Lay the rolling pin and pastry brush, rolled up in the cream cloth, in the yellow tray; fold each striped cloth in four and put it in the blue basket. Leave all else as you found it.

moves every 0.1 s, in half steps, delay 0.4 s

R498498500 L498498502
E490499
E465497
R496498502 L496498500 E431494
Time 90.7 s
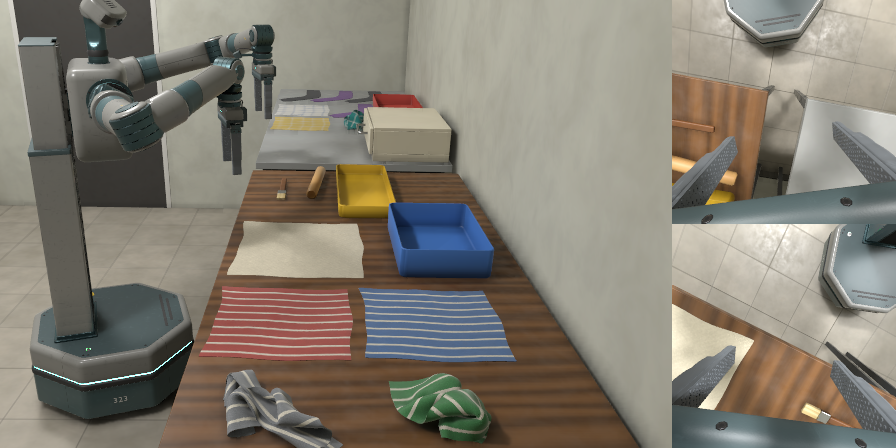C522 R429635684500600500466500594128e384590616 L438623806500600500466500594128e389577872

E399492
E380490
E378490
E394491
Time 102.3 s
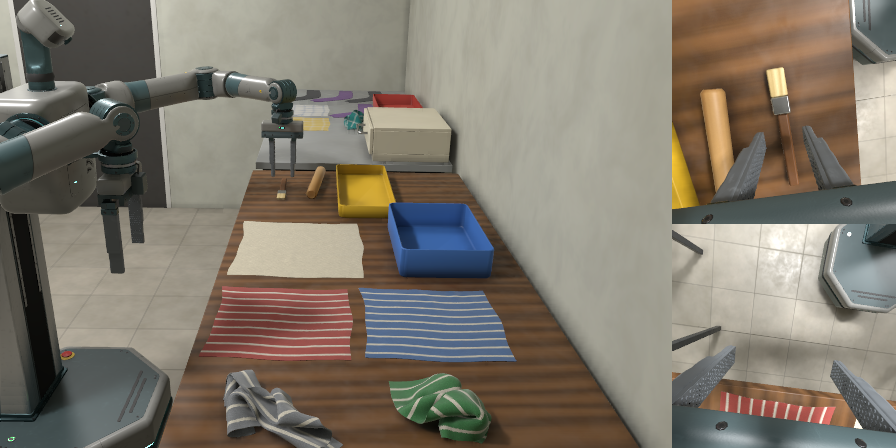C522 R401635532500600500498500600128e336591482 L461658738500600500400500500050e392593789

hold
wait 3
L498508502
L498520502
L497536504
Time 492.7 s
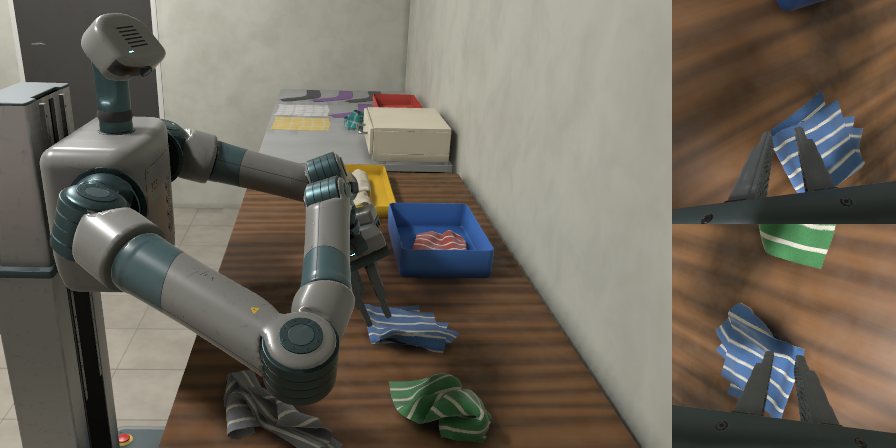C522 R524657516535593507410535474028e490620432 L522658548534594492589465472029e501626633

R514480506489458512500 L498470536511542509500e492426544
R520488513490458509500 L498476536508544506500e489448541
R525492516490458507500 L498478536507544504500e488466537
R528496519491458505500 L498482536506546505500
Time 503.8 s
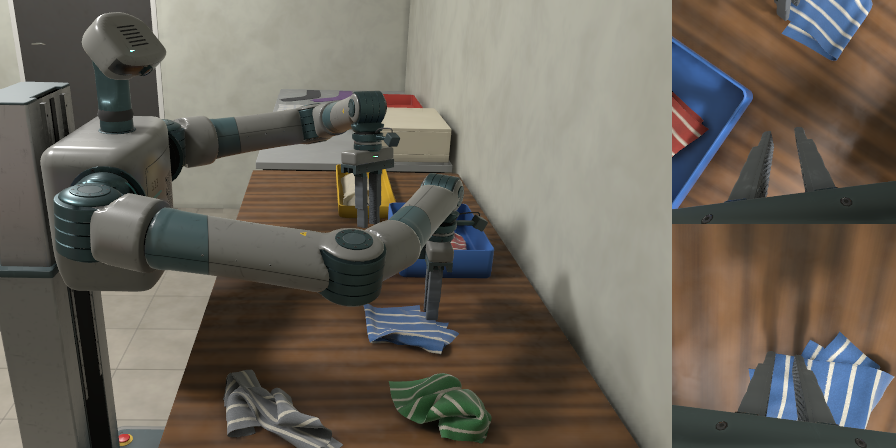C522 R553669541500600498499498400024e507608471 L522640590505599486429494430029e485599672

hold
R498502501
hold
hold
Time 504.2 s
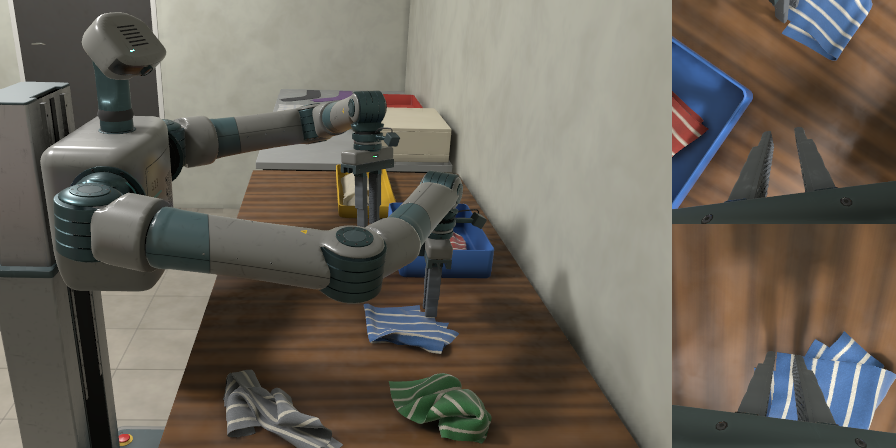C522 R553669543500600498499498400024e507608473 L522640590505599486429494430029e485599672

R498498499
hold
R497498497498500499500
R500498494498498499500
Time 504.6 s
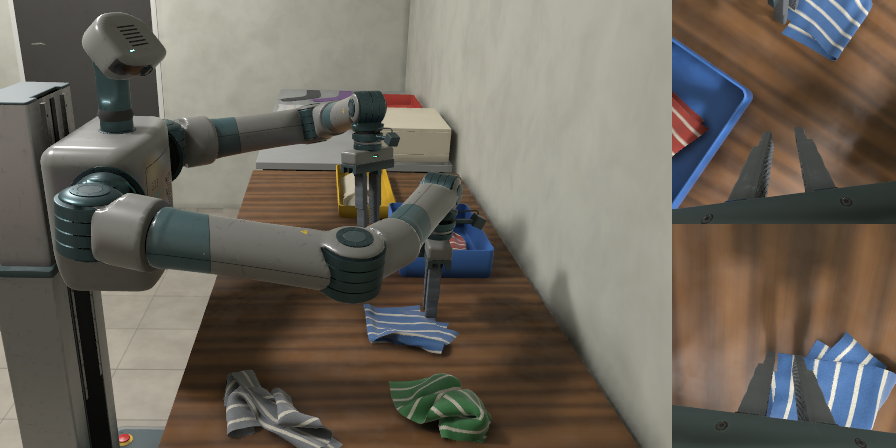C522 R553670543500600498499498400024e507608473 L522640590505599486429494430029e485599672

R500500494
hold
hold
hold
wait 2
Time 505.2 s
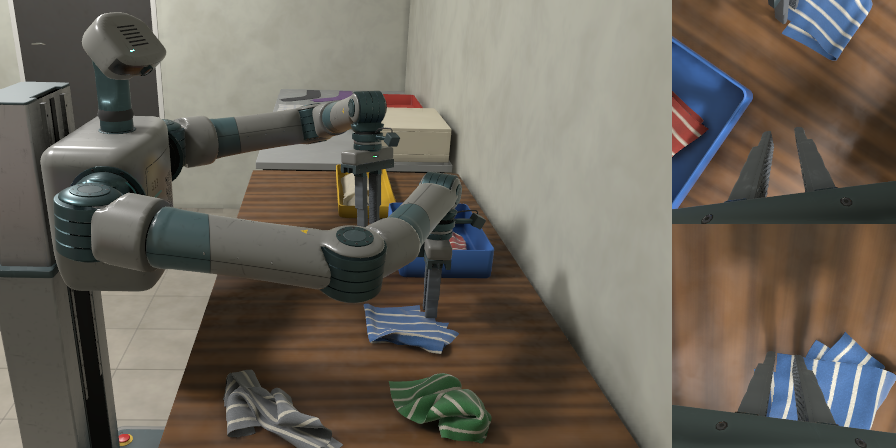C522 R553670543500600497499497400024e507608473 L522640590505599486429494430029e485599672

R498502499
R498506499
R498510499
R499510498
R499512498
R499510498
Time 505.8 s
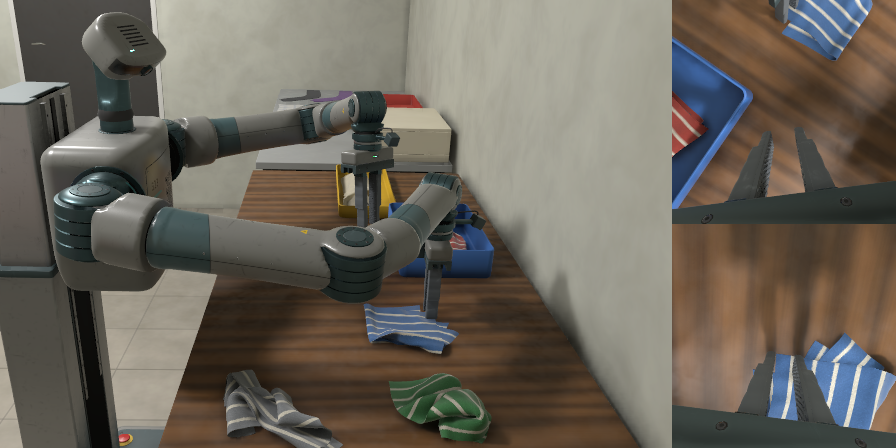C522 R553670543500600497500497400024e507608473 L522640590505599486429494430029e485599672

R498508499500500500500
hold
hold
R498506499
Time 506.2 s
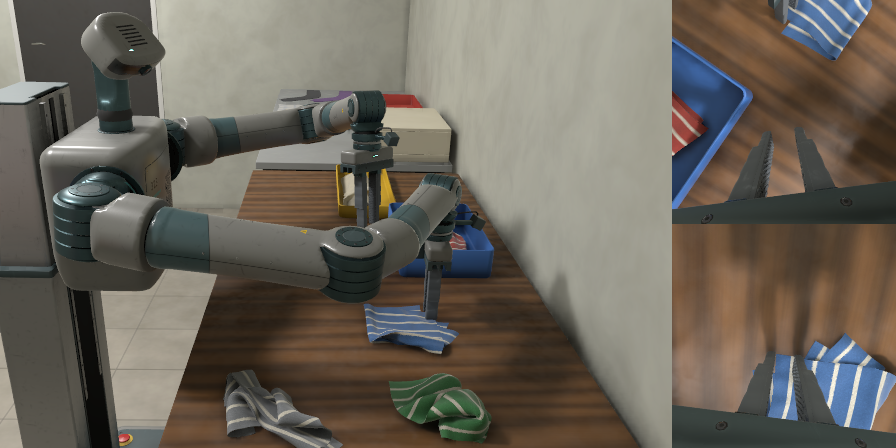C522 R553670543500600497500497400024e507608473 L522639590505599486429494430029e485599672

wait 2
R499506498500500500497
hold
R498506499502500499497
R498506499
R498506499502500499497
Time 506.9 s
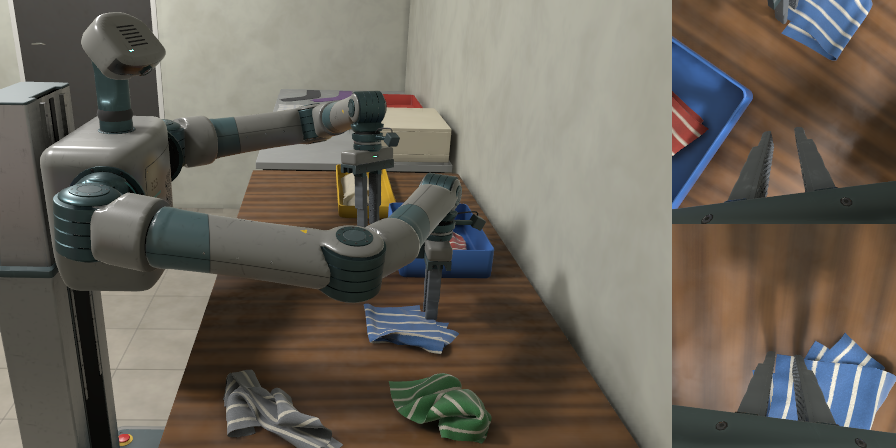C522 R553671543500600496499496400023e507608473 L522640590505599486429494430029e485599672

hold
R498506501500500500497
hold
R498508501502500499497
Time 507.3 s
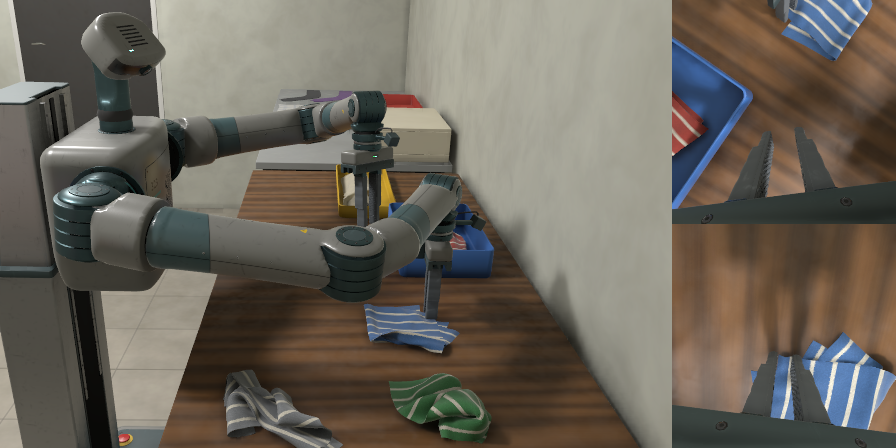C522 R554670542500600496499496400016e507608473 L522640590505599486429494430029e485599672

hold
R496506501502500499497
hold
R496506501502500499497
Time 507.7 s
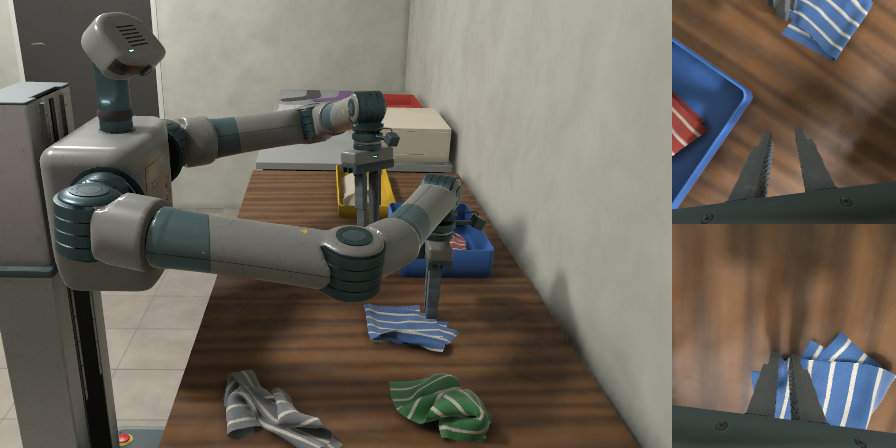C522 R554670542500600496499496400011e507608474 L522640590505599486429494430029e485599672

hold
hold
R498508499
hold
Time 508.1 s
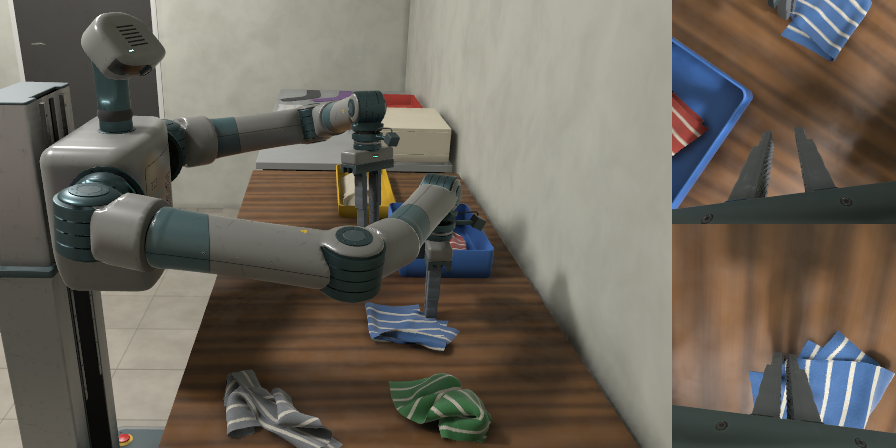C522 R554670542500600496499496400002e507608473 L522640590505599486429494430029e485599672

hold
hold
R498506501
hold
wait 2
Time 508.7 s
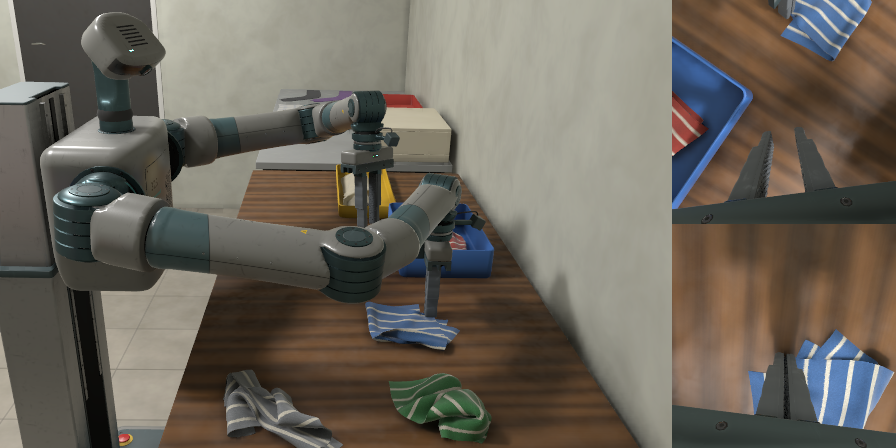C522 R554670542500600497499497400002e507608473 L522640590505599486429494430029e485599672

R498508499
hold
R498506499
hold
hold
hold
hold
R498508501500500500497
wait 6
R496504499 L499500498500508500495
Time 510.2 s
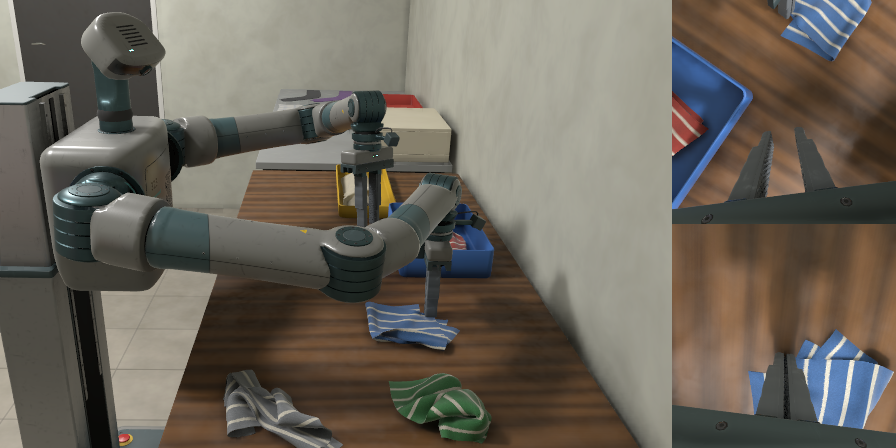C522 R554670542500600496499496400002e507608473 L522639590505599486429494430029e485599672

R496500499 L499500498501516498500
R495496497504500501500 L501502496501528496500
R493490498 L500500494503536495500
R493486496506500500500 L500500494503542495500
R493482496 L500500494503544495500
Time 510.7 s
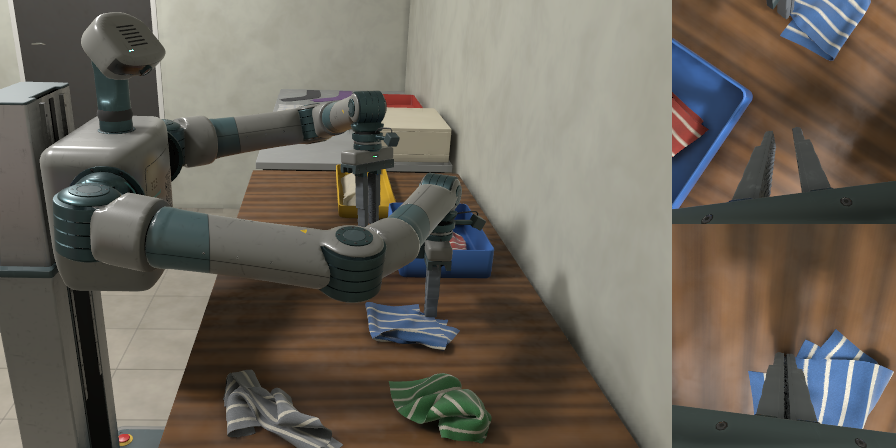C522 R553670542501600496499496400002e507608473 L522640590504599486426494433024e485599672

R493480496504498501500 L500500494500544494500
R493480498504500501500 L500500494500544494500
R495482497504500501500 L500500494500544494500
R494482495504500499500 L500502494503546495500
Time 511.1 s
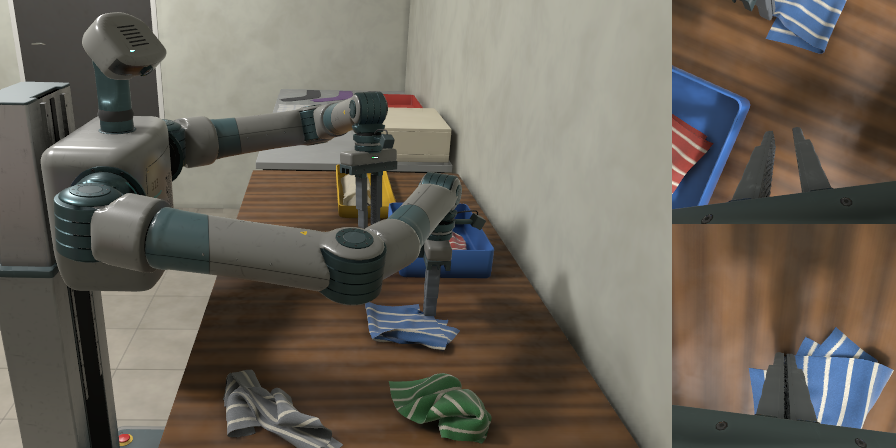C522 R553669542500600499499499400002e507608471 L522640589504599487413497450024e486600671

R494482495504500499500 L502502493503546495500
R494482493504500501500 L502502493503544495500
R492482494506500500500 L504502491502544493500
R491482490506500500500 L505502488503544495500
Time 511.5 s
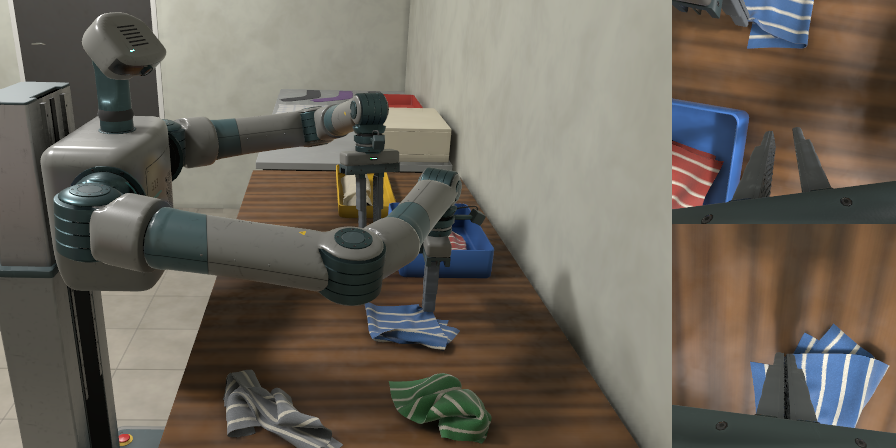C522 R552666542500600501500501400002e507607469 L523640588504599486404500474024e487601671

R490482486508500500500 L506504484503544495500
R489482482509502502500 L509504481503544495500
R488484481511502501500 L510506478503544495500
R488484481511502501500 L512504478503544495500
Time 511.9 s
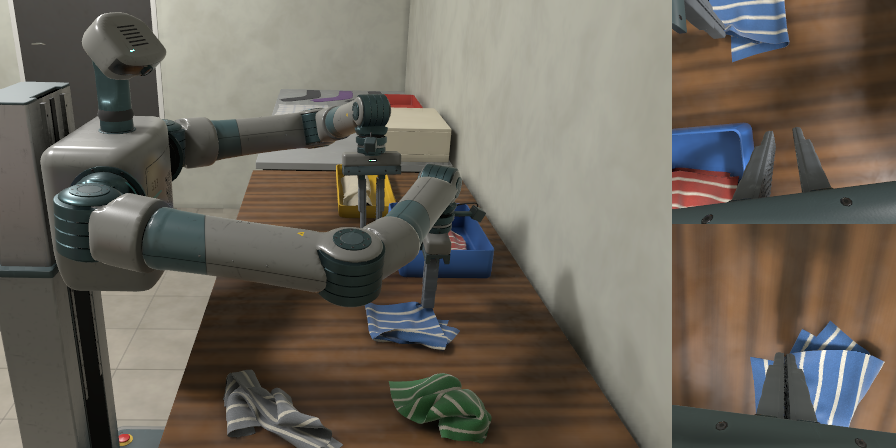C522 R551663541500600504500504400002e506606466 L524641587503599486400503499024e488602669

R488484479511502501500 L510504476501544498500e515486479
R486484479511502501500 L510504476501544498500e511472480
R486484479511502501500 L512504478503544495500
R486482479511502501500 L512504478503544495500
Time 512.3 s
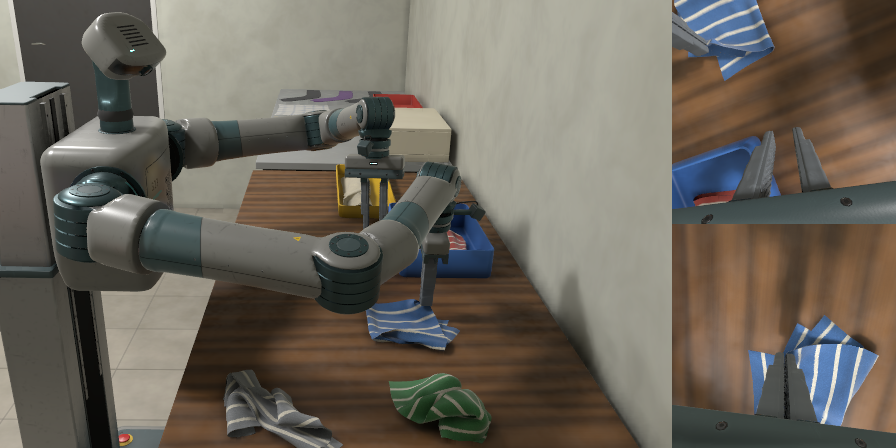C522 R550661538500600510499510400002e505607460 L525642584502599487403505525024e490602666

R488484479511502501500 L512504476503544495500
R488484479511502501500 L512504478503544495500
R488484479513502500500 L512506476503544495500
R486484479513502500500 L514506475503544495500
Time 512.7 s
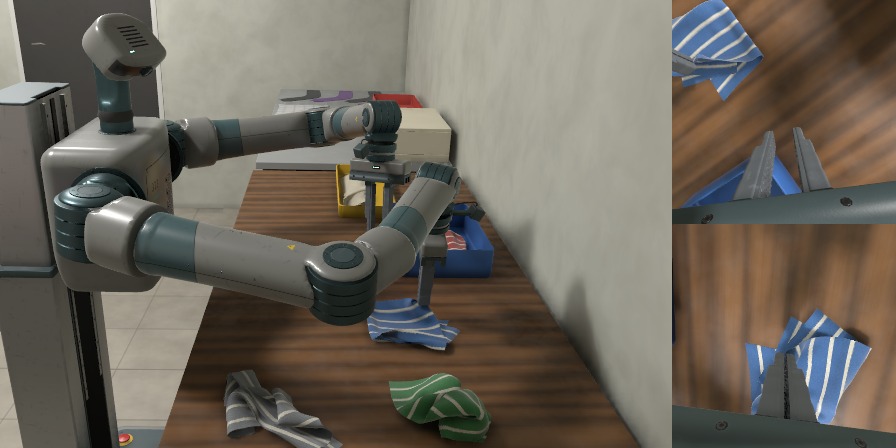C522 R548658535500599516498516401002e503607454 L528643580501599488413507548024e492599662

R484488475513502500500 L516508470503544497500
R482490474511504501500 L519512465503546497500
R481494472511504501500 L524514460506544498500
R479496471513506502500 L526516455505544496500
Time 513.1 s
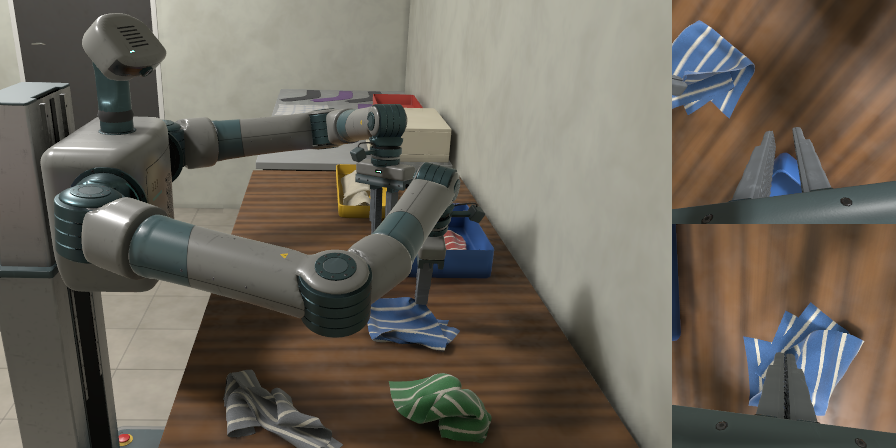C522 R546656531500598522496522403002e500609447 L530644577500599489428508569024e495599658

R478498469513506502500 L528516452507544496500
R478496467513506502500 L530518452507544496500
R478498467513506502500 L530520452507544496500
R478498469513506502500 L530520452506544498500
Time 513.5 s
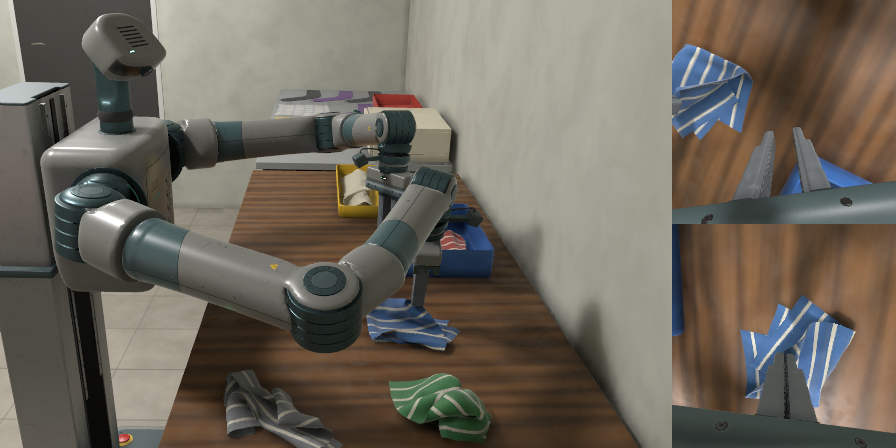C522 R543655527500596528494528404002e496610440 L534647570499600492448506585024e498600650

R478498469514508504500 L530518452505544496500
R479498471513506502500 L530518452505542496500
R480498475511506503500 L526514459505538496500
R484498480509504502500 L520512467505530496500
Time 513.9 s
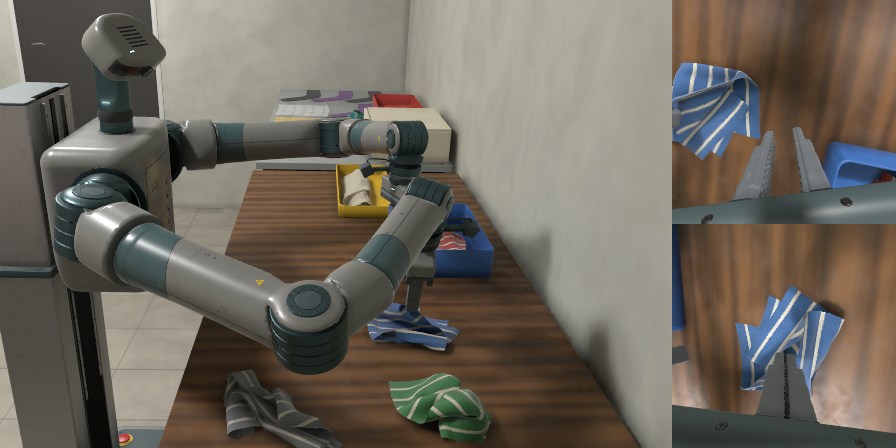C522 R540655522500593536490536407002e491613431 L539650562499600496471504596024e502600639

R488498489 L511506480503520497500
hold
hold
hold
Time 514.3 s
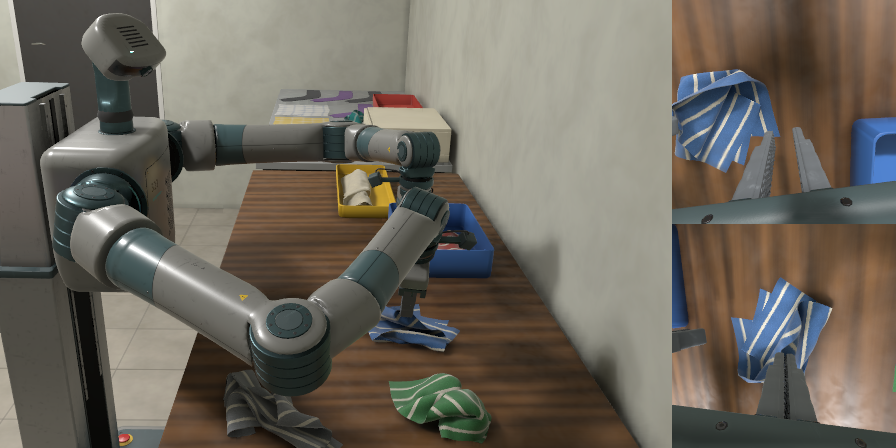C522 R537655517500591542486542410002e486615424 L543653555499600499493501600024e505600629

R498498501 L499498502
hold
hold
L499498502
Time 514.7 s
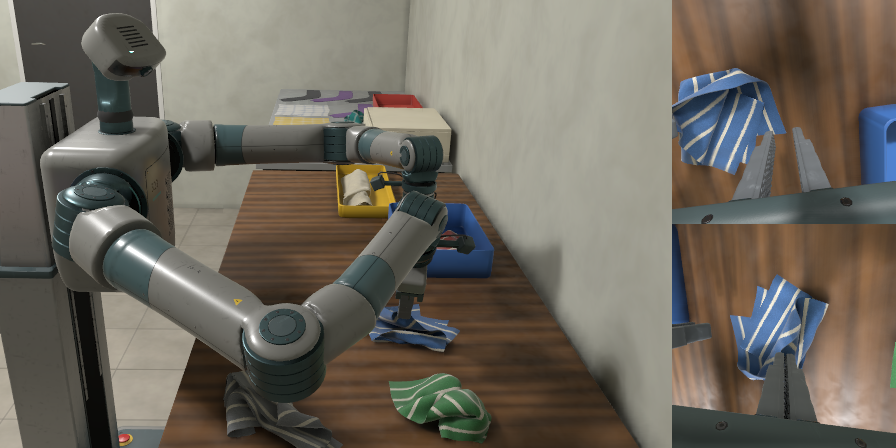C522 R536655516500590543486542411002e485616423 L544654553500600500498500600024e505600628

R497498503 L499498504
R497498505
L499498504
hold
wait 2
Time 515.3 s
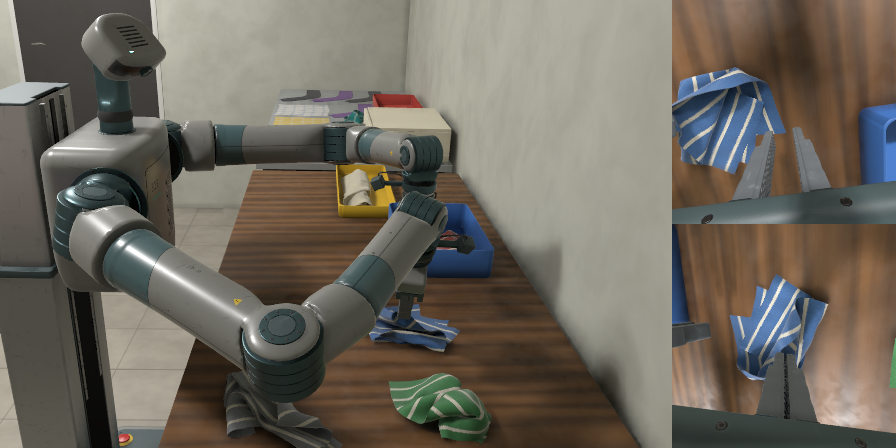C522 R536655516500590543486542410002e485616423 L544654554500600500498500600024e505600628

L500506500498496501500
L501516498498490501500
L507528494498484501500
L509538489498482501500
L509544489498480501500
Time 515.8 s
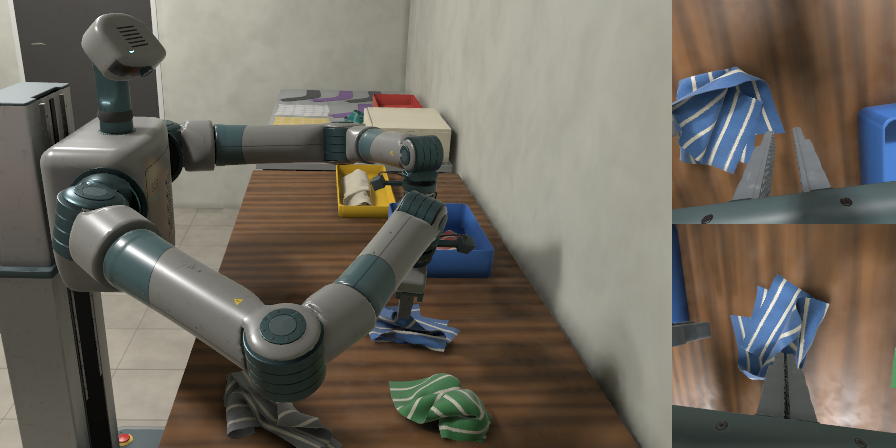C522 R536655516500590543486542410002e485616423 L545654554500600500497500600024e505600628

L509546489496480499500
L506546492496484499500
L505546494498490499500
L501540498
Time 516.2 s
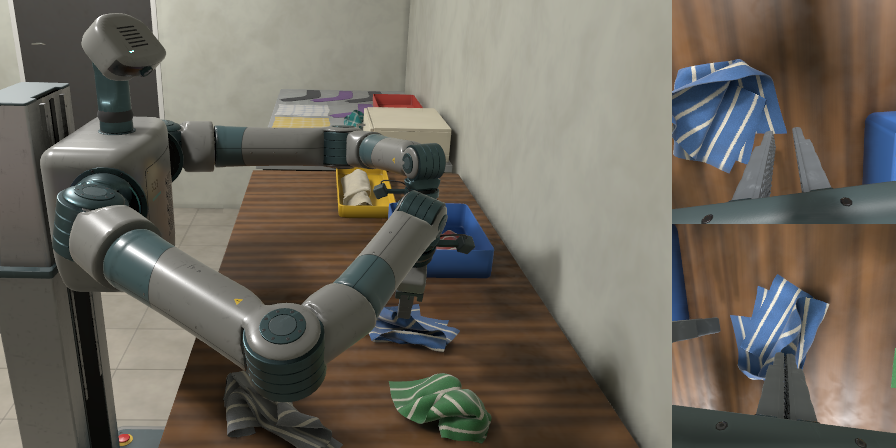C522 R536655516500590543486542410002e485616423 L546660552500600499488501599024e505604627

L500532500500498500500
L498520501500498500500
hold
hold
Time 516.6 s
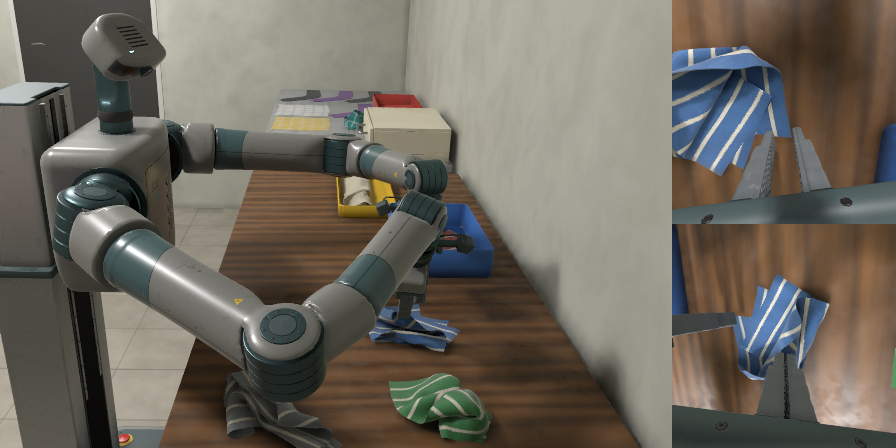C522 R536655517500590543486542410002e485616423 L547667551500600497480502598024e505608626

hold
hold
L499500502
L499504502
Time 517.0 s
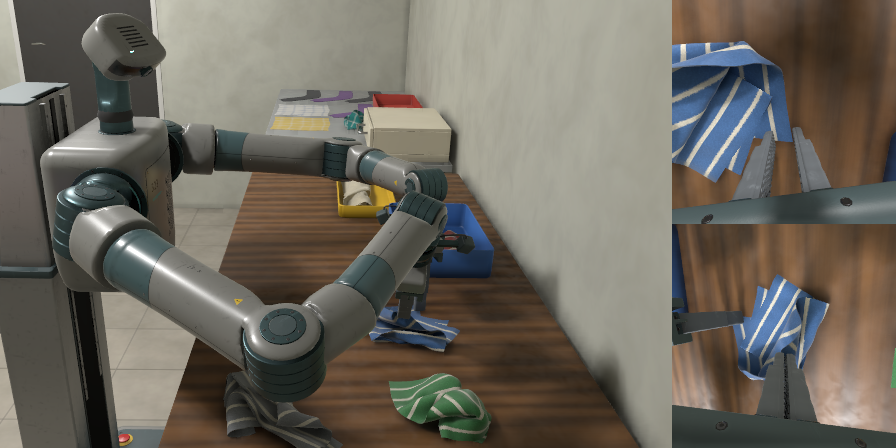C522 R536655516500590543486542410002e485616423 L547670551500600498480502598024e505610626

L499506502
L498508501
L496508501
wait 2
L499506502
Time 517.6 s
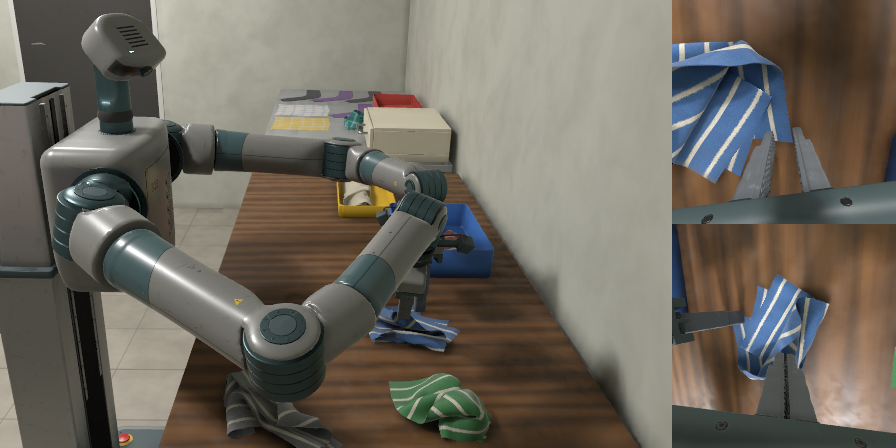C522 R536655516500590543486542410002e485616423 L547671551500600497480503598024e505610626

hold
hold
hold
L497506503500500500497
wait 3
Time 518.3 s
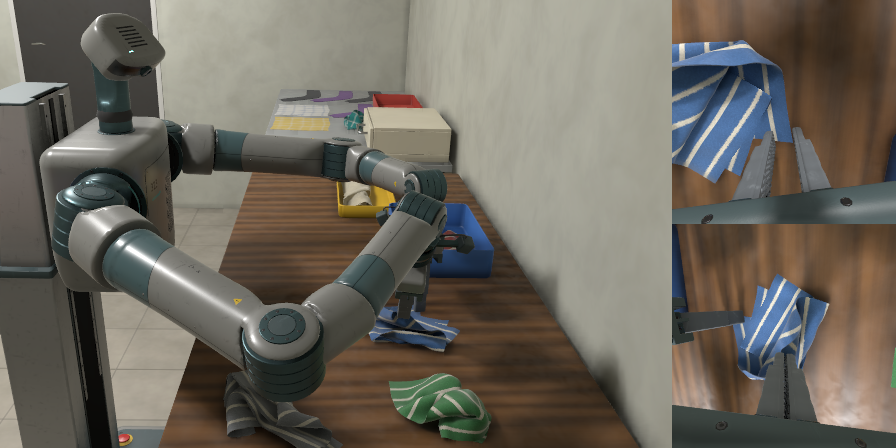C522 R536655516500590543486542410002e485616423 L547671551500600497480503598024e505610626

hold
hold
L497504503502500499497
L497506503
L497506503502500499497
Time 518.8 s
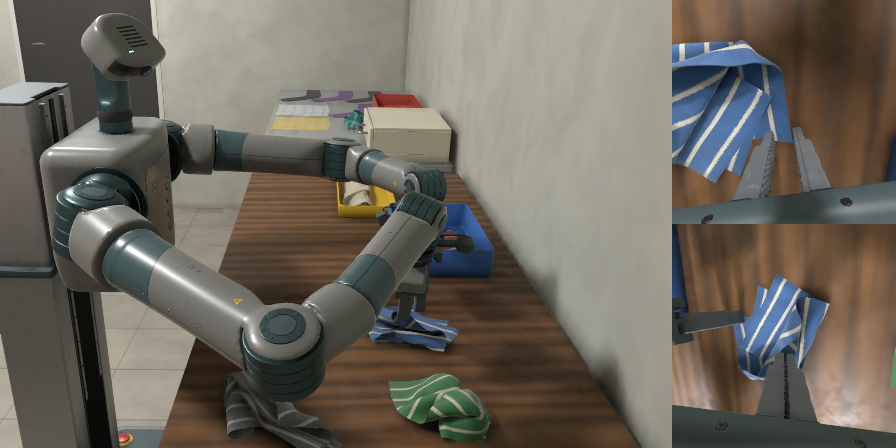C522 R536655516500590543486542410002e485616423 L547671551500600497480503598024e505610627

hold
L497506503501500502497
hold
L497506503501500502497
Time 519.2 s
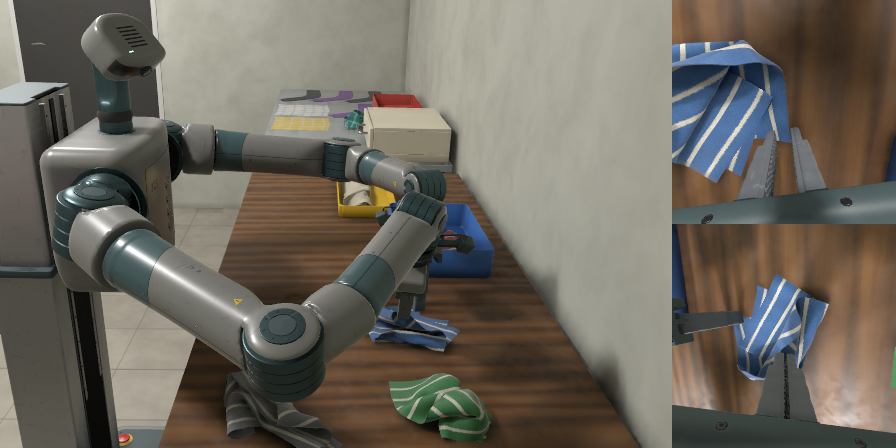C522 R536655516500590543486542410002e485616423 L547671551501600497480503598017e505610626

hold
L497506505502500499497
hold
hold
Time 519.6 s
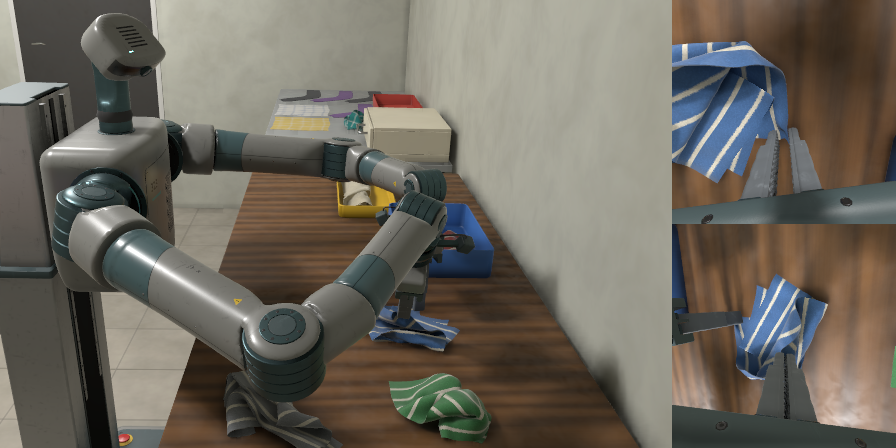C522 R536655516500590543486542410002e485616423 L547671551500600497480503598011e505610626

hold
hold
hold
hold
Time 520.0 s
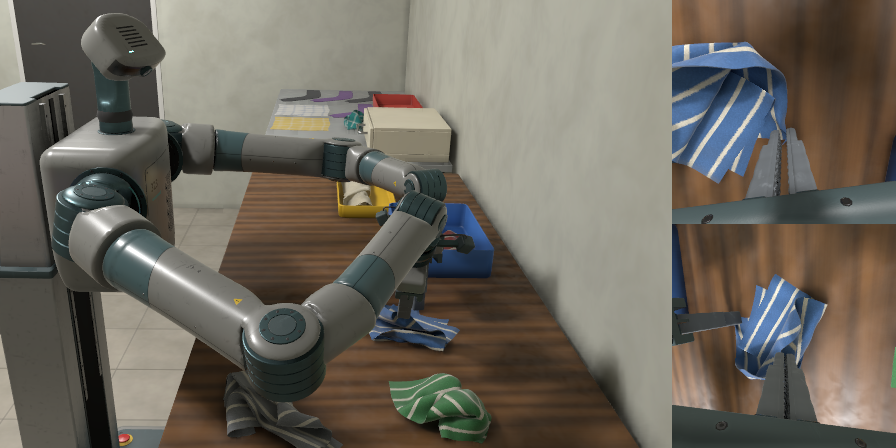C522 R536655516500590543486542410002e485616423 L547671551500600497480503598008e505610626

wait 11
L497504503500500500497
hold
L497504503500500500497
hold
hold
hold
hold
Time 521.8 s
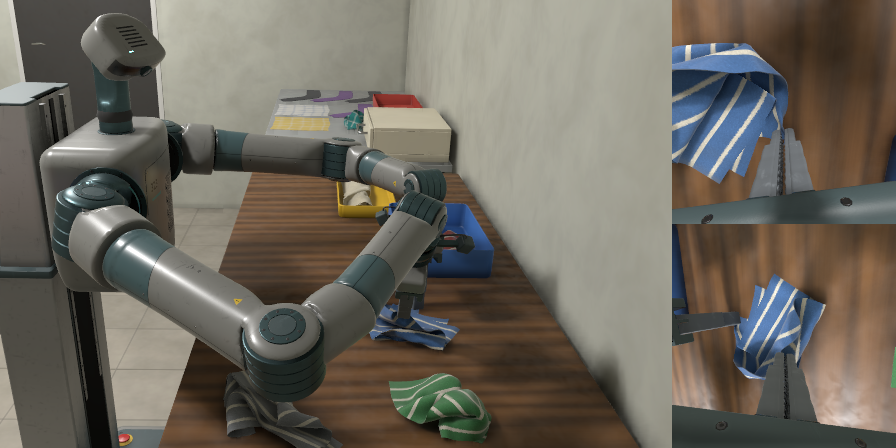C522 R536655517500590543486542410002e485616423 L547671551500600497480503598002e505610627

R500496500 L497502503
R503488497498500499500 L494488508502492501500
R509476495494498500500 L492470515502482501500
R514460492491498498500 L486442523502470501500
R520448490487496498500 L482420530502460501500
R523440487484496496500 L478410533502454501500
R524440489484496496500e520468525 L478410531504452501500e497440520
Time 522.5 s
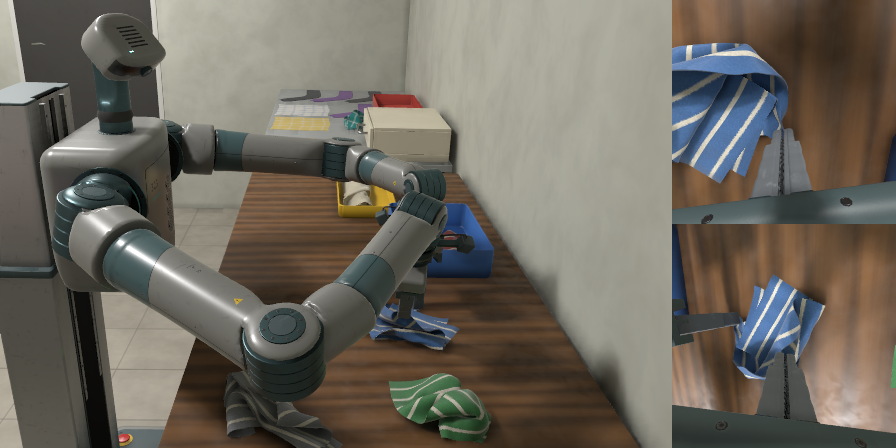C522 R537654516500591542486542410002e486615424 L547670551500600497478503597002e505609627

R524444489487496498500e524454531 L477418528502452501500e495430520
R523450493487496498500 L476426526502452501500e494434521
R524456497489496497500 L475438520501452502500
R522460504490496495500 L474446518501452502500
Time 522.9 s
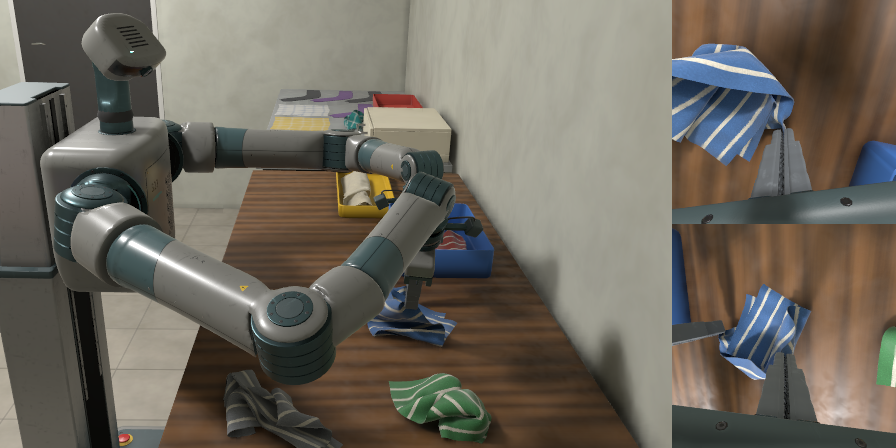C522 R540646514500593536489536407002e489608428 L545658556500600499457501590002e504602631

R523462506490496495500 L473452516501452502500e492458515
R523464506490496495500 L475454514501452502500e490448515
R523464506492496494500 L472454512500452500500e490450515
R523464506493496496500 L472454512500452500500e490460515
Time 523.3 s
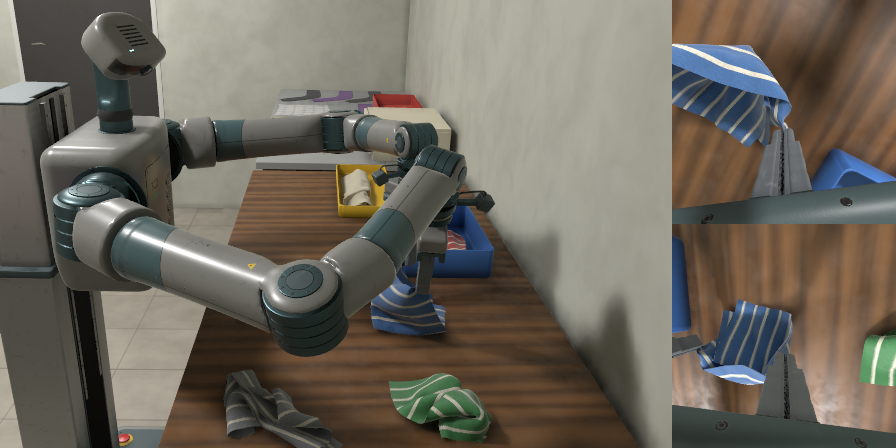C522 R544638513501596529491529405002e493601432 L541646559500600500434500575002e503592635

R523464506493496496500 L473454514500452500500
R523466506491496496500 L473456514500452500500
R523466506490496495500 L475456514500452500500
R521464508492496494500 L474456512500452500500
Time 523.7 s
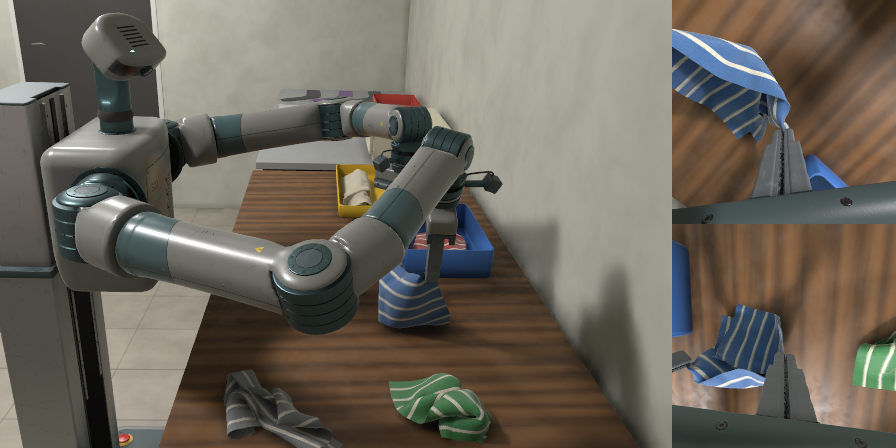C522 R548633513503597525494525403002e495596436 L537639562500600500416500554002e501584638

R520464511492496494500 L474456510500450500500
R521464515492498494500e513460538 L471458508501450502500
R521466523492498494500e509448537 L470460505501452502500
R522466527492500494500 L470462503500452500500
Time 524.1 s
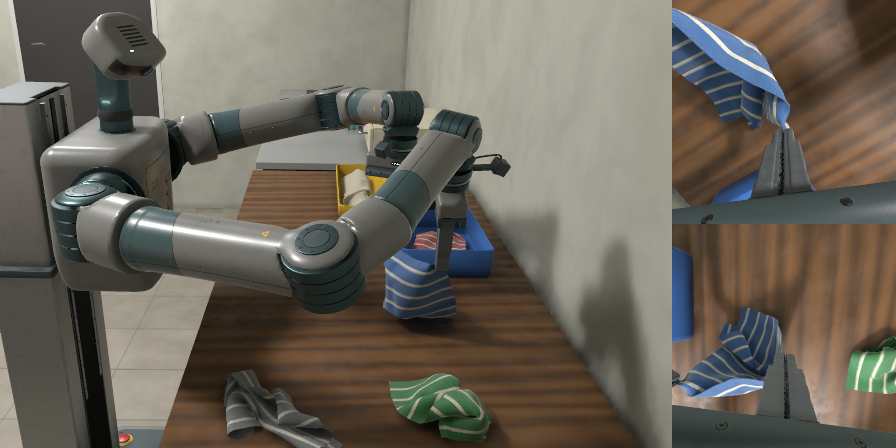C522 R552627514504598520497520402002e498591442 L533632564500600500404500529002e500579641

R522466531494500495500 L468464499500452500500
R522466531494500495500 L468464499500452500500
R522466533494500493500 L470464496498452501500
R522466533492500494500 L470464498500452500500
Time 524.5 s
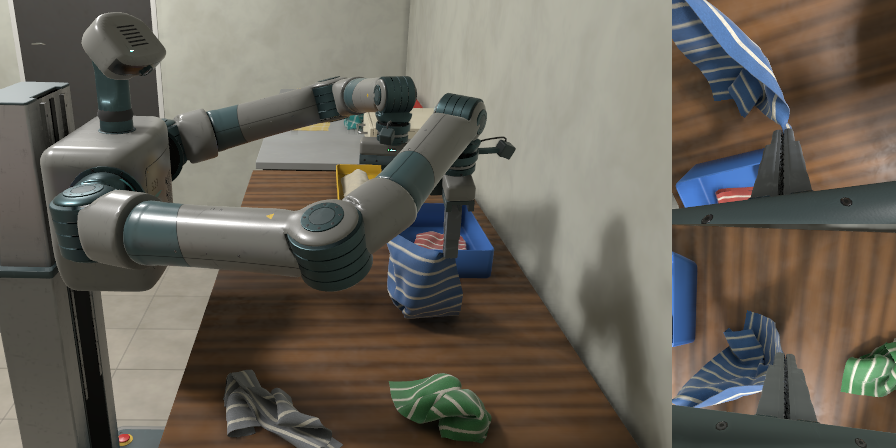C522 R556622517507599516499516401002e499584447 L529625565499600500400499501002e498574642

R521466536492500494500 L468464497500452500500
R521466536492500494500 L468464499500452500500
R520468534492502494500 L468466497500452500500
R520466534494502493500 L470466498500452500500
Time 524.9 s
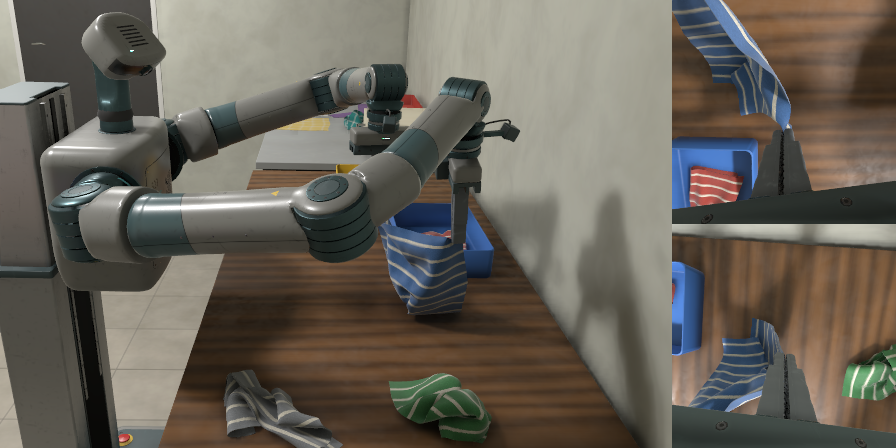C522 R560617522509599513499513401002e501579455 L524619565499600500403499474002e496570643

R519468536494500493500 L470466496500452500500e485464500
R519468538494500493500 L472466496500452500500
R515470544494500493500 L473468493500450500500
R512472547 L476470490500450500500
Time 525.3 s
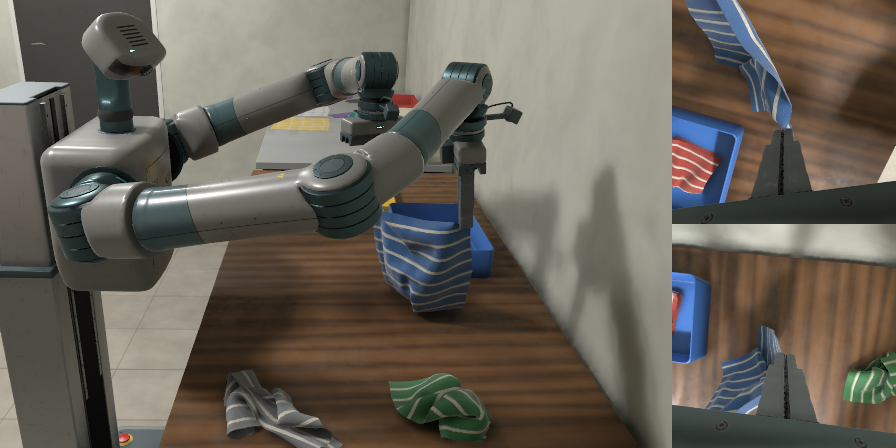C522 R564611528512599508499508400002e503574464 L519614564500600500414500449002e494564643

R508474550496500495500 L480470487498452501500
R508474550496500493500 L482472487500452500500
R507476552496500493500 L482472487500452500500
R506476555496500493500 L482472487500452500500
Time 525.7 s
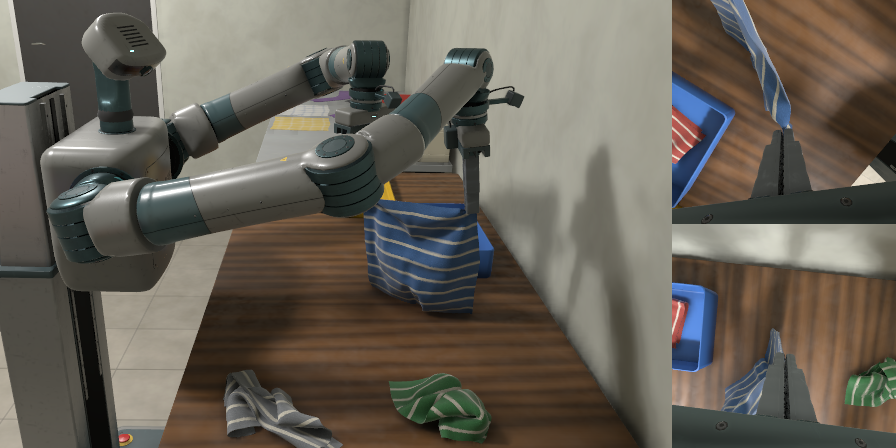C522 R568607534515599505499505400002e503570474 L515609564500600500432500427002e492558643

R505474553498500494500 L482472487500452500500
R505474553498500494500 L481472485500452500500
R505474553498500494500 L481474485500452500500
R505476553496500493500 L481474485500452500500
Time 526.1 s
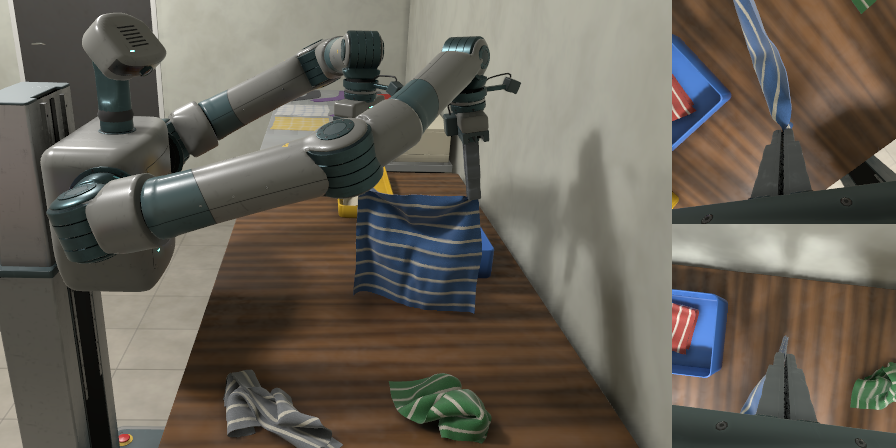C522 R570603542518598503499503400002e503566484 L512604562500600500455500411002e490553642

R505478544 L484476488500458500500
R502482537496500495500 L487480491500466500500
L492486494500480500500
R498494509
